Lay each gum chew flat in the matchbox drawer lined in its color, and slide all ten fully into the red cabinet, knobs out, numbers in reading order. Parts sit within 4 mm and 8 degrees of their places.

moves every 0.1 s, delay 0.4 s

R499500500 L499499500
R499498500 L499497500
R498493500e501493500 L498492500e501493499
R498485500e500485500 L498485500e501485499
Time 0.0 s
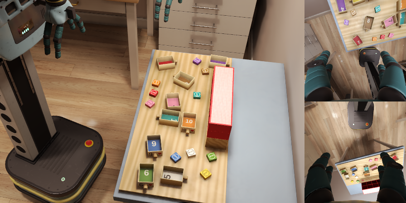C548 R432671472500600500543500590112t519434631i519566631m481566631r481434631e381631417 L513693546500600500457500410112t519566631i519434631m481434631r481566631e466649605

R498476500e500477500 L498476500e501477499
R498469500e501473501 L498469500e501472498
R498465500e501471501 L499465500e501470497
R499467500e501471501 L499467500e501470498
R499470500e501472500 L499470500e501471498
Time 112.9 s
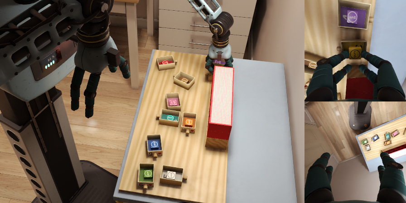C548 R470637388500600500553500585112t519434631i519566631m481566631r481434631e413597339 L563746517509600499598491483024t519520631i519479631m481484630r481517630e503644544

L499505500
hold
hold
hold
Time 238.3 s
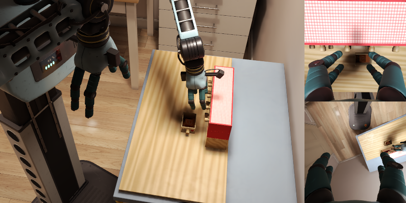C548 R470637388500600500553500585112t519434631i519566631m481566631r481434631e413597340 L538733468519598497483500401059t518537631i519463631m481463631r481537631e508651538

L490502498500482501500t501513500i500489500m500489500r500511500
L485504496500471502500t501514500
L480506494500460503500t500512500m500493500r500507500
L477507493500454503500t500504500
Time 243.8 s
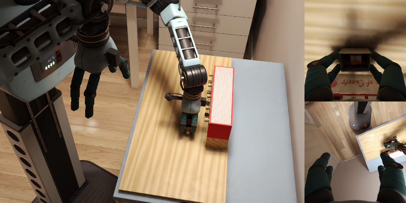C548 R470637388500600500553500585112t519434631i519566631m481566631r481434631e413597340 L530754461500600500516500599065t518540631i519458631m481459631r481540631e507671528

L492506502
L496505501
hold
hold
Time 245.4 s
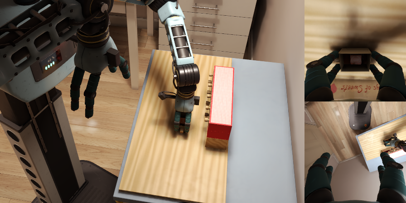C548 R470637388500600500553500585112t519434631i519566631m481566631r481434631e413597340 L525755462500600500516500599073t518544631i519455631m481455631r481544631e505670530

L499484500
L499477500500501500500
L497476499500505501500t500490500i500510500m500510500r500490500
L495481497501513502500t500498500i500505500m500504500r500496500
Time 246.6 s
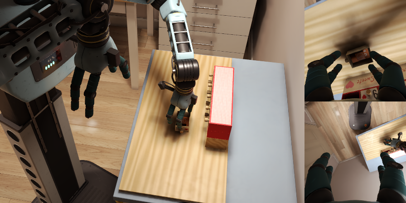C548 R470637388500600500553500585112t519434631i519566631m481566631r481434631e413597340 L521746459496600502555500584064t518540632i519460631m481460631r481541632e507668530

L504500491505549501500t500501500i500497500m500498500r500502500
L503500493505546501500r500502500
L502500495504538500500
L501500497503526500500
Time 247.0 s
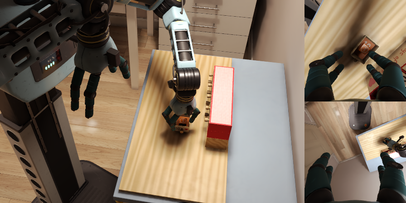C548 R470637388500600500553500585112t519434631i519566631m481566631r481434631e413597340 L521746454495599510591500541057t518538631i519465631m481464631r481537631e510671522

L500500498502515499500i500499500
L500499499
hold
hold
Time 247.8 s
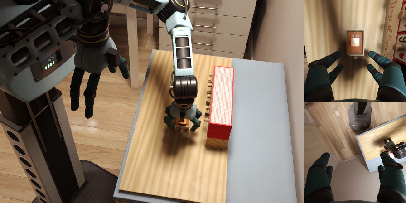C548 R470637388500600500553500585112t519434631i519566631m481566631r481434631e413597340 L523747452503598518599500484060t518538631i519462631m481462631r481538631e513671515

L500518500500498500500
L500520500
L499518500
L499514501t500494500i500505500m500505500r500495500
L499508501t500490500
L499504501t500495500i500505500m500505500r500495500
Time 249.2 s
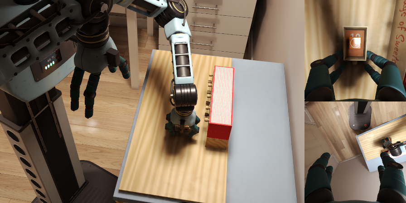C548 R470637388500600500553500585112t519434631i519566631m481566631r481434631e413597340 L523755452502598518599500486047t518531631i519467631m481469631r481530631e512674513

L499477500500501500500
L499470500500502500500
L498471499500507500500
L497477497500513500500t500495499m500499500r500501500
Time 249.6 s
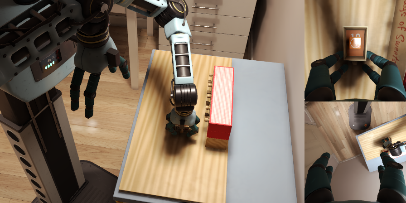C548 R470637388500600500553500585112t519434631i519566631m481566631r481434631e413597340 L523755452502598518599500486045t518530631i519468631m481476630r481524630e512673513

L496485496501520500500i500508498
L495491495501526500500i500508499m500498501
L494495494501529500500
L493497494501531500500t500494499i500510498m500501500r500499500
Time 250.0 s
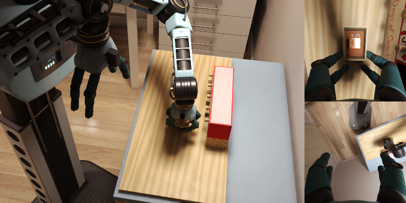C548 R470637388500600500553500585112t519434631i519566631m481566631r481434631e413597340 L523747452503598517599500483045t518529631i519468631m481478629r481522630e513671515

L493498495501531500500i500511498
L493497496501530499500
L494497497501528499500i500510499
L496497497500527499500i500509499
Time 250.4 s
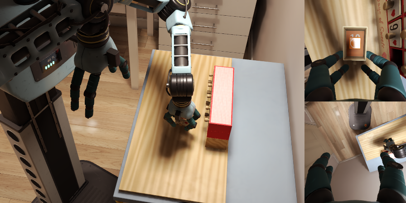C548 R470637388500600500553500585112t519434631i519566631m481566631r481434631e413597340 L522743450507598517591500459045t518529631i519468631m481476630r481523630e514669515

L497498497500526500500t500495499m500499500r500501500
L498498498500525500500
L499498498500524499500i500508499r500502501
L500498499500523499500r500501500
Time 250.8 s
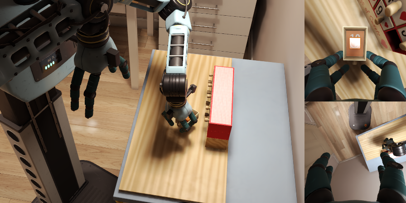C548 R470637388500600500553500585112t519434631i519566631m481566631r481434631e413597340 L520742448514598514570500428045t518529631i519468631m481478630r481522630e515668514

L501498500500522499500i500510498m500501500r500499500
L501498500500521499500t500494499i500511498
L502498500500520499500
L502498500500520499500i500510498
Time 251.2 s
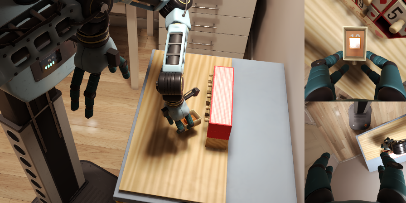C548 R470637388500600500553500585112t519434631i519566631m481566631r481434631e413597340 L520742447517598510550500413045t518529631i519468631m481477630r481523630e515667515

L502498501500520499500
L502498501500520500500t500495499i500509498m500499500r500501500
L503498501500519500500i500508499m500498500r500502500
L503498501500518500500
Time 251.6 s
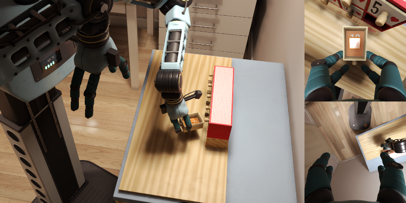C548 R470637388500600500553500585112t519434631i519566631m481566631r481434631e413597340 L521742447520598505527500404045t518529631i519468631m481478630r481522630e516665517

L503498501500517499500m500499500r500501500
L502498501500515499500t500494499i500510498m500501500r500498500
L502498501500512499500i500511498m500502500
L501498500500508500500
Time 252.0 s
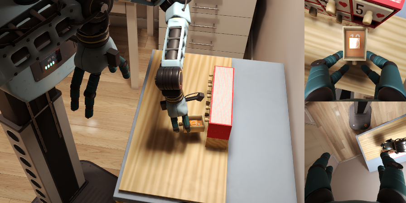C548 R470637388500600500553500585112t519434631i519566631m481566631r481434631e413597340 L522741447521598501505500400045t518529631i519468631m481477630r481523630e516663519

L500499500500505500500
Li500510499
Lt500495500i500509499m500499500r500501500
Li500508499m500498500r500502500
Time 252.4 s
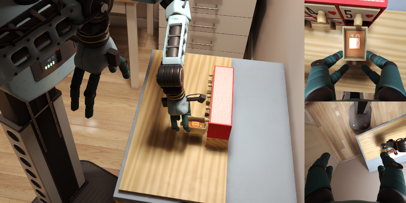C548 R470637388500600500553500585112t519434631i519566631m481566631r481434631e413597340 L523741447522598497486500401045t518529631i519468631m481477630r481522630e516661521

Lt500496500i500507499m500497501r500503501
Li500506499r500503500
L501499500500500499500t500497499i500505499m500497500r500503500
L503499499500499498500m500498500e503498496
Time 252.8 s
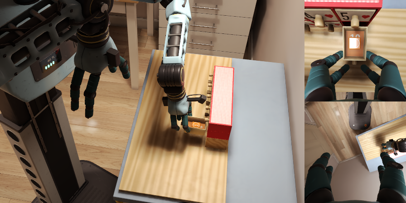C548 R470637388500600500553500585112t519434631i519566631m481566631r481434631e413597340 L523741447521598496483500401045t518529631i519468631m481478630r481522630e516661521

L506499498500499497500t500496499i500507499m500499500r500501500
L508499497t500494499i500510499m500503500r500497500
L513499497i500511498m500504499r500496499
L520499496t500493499m500504499r500496499
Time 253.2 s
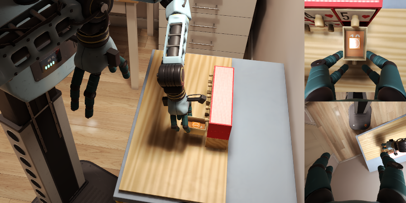C548 R470637388500600500553500585112t519434631i519566631m481566631r481434631e413597340 L524741447522598496483500401046t518530631i519468631m481475630r481525630e516661521

L523499496
L522499496
L516499497t500497499i500505499
Lt500501500i500501500m500499500r500501500
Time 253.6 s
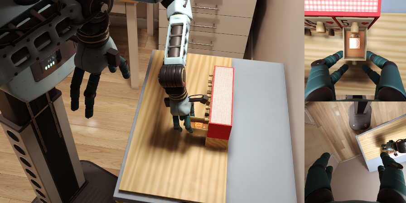C548 R470637388500600500553500585112t519434631i519566631m481566631r481434631e413597340 L526741446524597497484501401045t518530631i519468631m481476630r481524630e516661520

Lt500502500i500498500m500497500r500503500
Lt500504500i500496500m500494500r500505500
Lt500508500i500492500m500488501r500512501
Lm500488501r500512501
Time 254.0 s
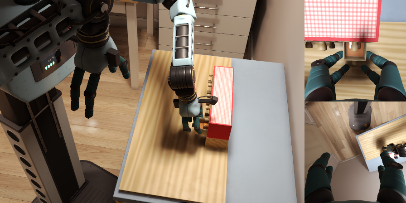C548 R470637388500600500553500585112t519434631i519566631m481566631r481434631e413597340 L533741445524597497484501401045t518529631i519468631m481478629r481522629e517660519

Lt500503500i500498500r500510501
Li500501500r500506501
L494500502m500497501
L484499504500500501500
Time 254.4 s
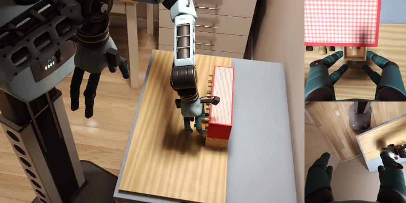C548 R470637388500600500553500585112t519434631i519566631m481566631r481434631e413597340 L534740445524597497484501401054t518534631i519464631m481473630r481526629e517660518

L477500509i500501500
L475502514500501502500
L480504520
L487506525500501502500
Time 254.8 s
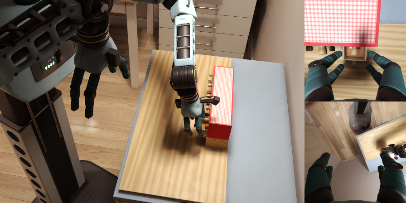C548 R470637388500600500553500585112t519434631i519566631m481566631r481434631e413597340 L534740445524597497484501401059t518537631i519462631m481464631r481536631e517660519

L495505525
L502504520
L508501512501500501500
L511500504
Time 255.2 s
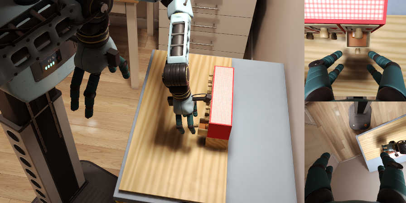C548 R470637388500600500553500585112t519434631i519566631m481566631r481434631e413597340 L527741450522597496483500401059t518537631i519462631m481463631r481537631e515659524

L514498499
L517498497
L518499497
L517499497
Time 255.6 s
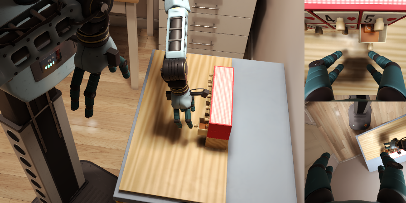C548 R470637388500600500553500585112t519434631i519566631m481566631r481434631e413597340 L527743456521598496483500402059t518537631i519462631m481463631r481537631e514658528

L513499497
hold
hold
L500499500
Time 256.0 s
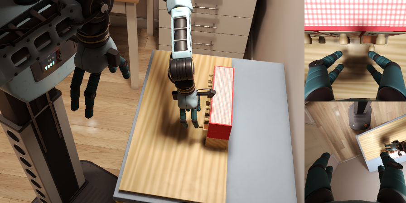C548 R470637388500600500553500585112t519434631i519566631m481566631r481434631e413597340 L532742455521598497483501402059t518537631i519462631m481463631r481537631e514658527

hold
hold
hold
L496496502
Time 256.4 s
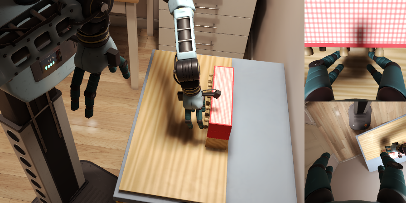C548 R470637388500600500553500585112t519434631i519566631m481566631r481434631e413597340 L536742455521598497482501402059t518537631i519462631m481463631r481537631e515658526

L492491505500500498500t501500500
L482479513499500496500
L472468522499500495500
L466460530498500494500
L466458534499500494500
L474466529499500495500t499500500
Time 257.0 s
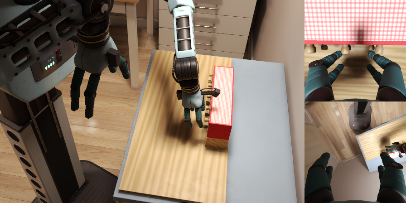C548 R470637388500600500553500585112t519434631i519566631m481566631r481434631e413597340 L535741455522598497482501402059t519537631i519462631m481463631r481537631e515657526

L482477519500499496500
L491488509
L496495503
hold
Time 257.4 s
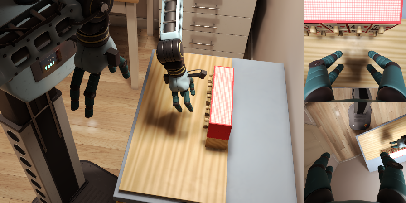C548 R470637388500600500553500585112t519434631i519566631m481566631r481434631e413597340 L524727466529596495482500402059t519537631i519463631m481463631r481537631e507648540

hold
L498499501
hold
hold
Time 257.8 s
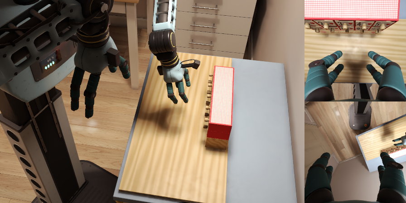C548 R470637388500600500553500585112t519434631i519566631m481566631r481434631e413597340 L522724468531595495483500401059t518537631i519463631m481463631r481537631e505646542

hold
hold
hold
hold
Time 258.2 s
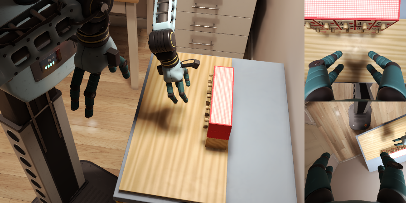C548 R470637388500600500553500585112t519434631i519566631m481566631r481434631e413597340 L522724468531595495483500401059t518537631i519463631m481463631r481537631e505646542

hold
hold
hold
hold
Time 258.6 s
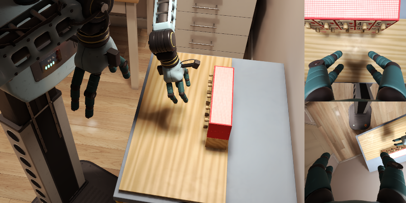C548 R470637388500600500553500585112t519434631i519566631m481566631r481434631e413597340 L522724468531595495483500401059t518537631i519463631m481463631r481537631e505646542

hold
hold
hold
hold
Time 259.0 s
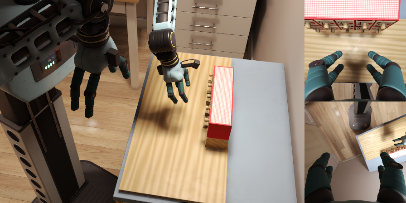C548 R470637388500600500553500585112t519434631i519566631m481566631r481434631e413597340 L522724468531595495483500401059t518537631i519463631m481463631r481537631e505646542

done
